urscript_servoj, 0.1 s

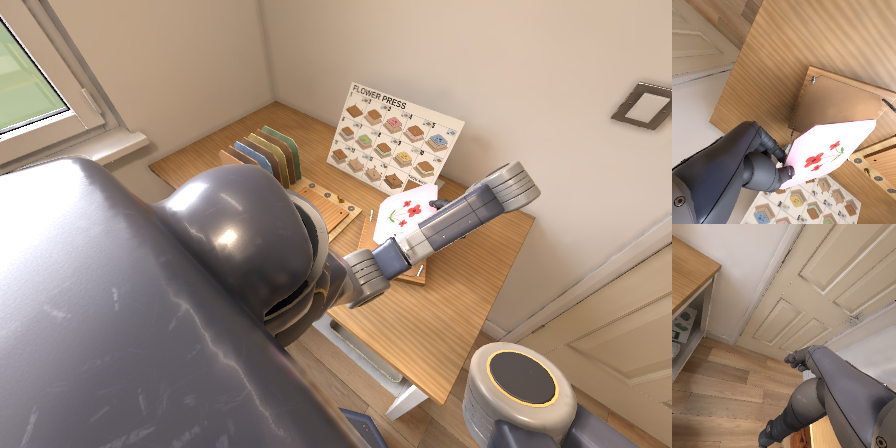R joints -47 68 81 127 -41 -98 -67, 421 -257 1054, 0 0 -100, 100 0 0, 96, tips 15 -12 123, 21 106 124, 4 106 125, -13 107 122, -28 104 102. L joints 15 40 -24 83 -15 -105 -77, 538 342 1000, 4 90 -43, -39 41 82, 0, tips 16 -40 124, 16 -53 126, 7 -45 63, -10 -43 56, -22 -42 51. Torso joints 650. Base. Head 58 50. Camera 75 66 1506, 34 54 -77, 85 -53 0
servoj([-0.8116, 1.1847, 1.4085, 2.2127, -0.7116, -1.7114, -1.1687]) # right
rq_move(0) # right
set_thumb([0.015, -0.012, 0.123]) # right
set_index([0.021, 0.106, 0.124]) # right
set_middle([0.004, 0.106, 0.125]) # right
set_ring([-0.013, 0.107, 0.122]) # right
set_little([-0.028, 0.104, 0.102]) # right
servoj([0.2669, 0.6989, -0.4255, 1.4411, -0.2599, -1.8411, -1.3407]) # left
rq_move(255) # left
set_thumb([0.016, -0.040, 0.124]) # left
set_index([0.016, -0.053, 0.126]) # left
set_middle([0.007, -0.045, 0.063]) # left
set_ring([-0.010, -0.043, 0.056]) # left
set_little([-0.022, -0.042, 0.051]) # left
set_torso([0.650])
set_base([0.000, 0.000, 0.0000])
set_head([1.0097, 0.8731])

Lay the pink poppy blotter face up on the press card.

servoj([0.2678, 0.6984, -0.4256, 1.4427, -0.2602, -1.8422, -1.3421]) # left
set_thumb([0.018, -0.054, 0.119]) # left
set_index([0.019, -0.039, 0.120]) # left
set_middle([0.007, -0.045, 0.064]) # left
set_ring([-0.011, -0.043, 0.056]) # left
set_base([0.000, 0.000, -0.0001])
